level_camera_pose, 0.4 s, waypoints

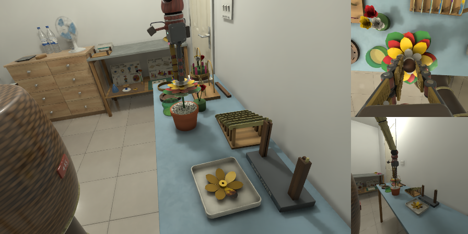R -14 253 695, 0 100 -1, 22 0 -98, 24. Camera 489, -7 54 84, 99 12 0
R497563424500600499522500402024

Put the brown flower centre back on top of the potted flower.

R496566424500600499522500402016
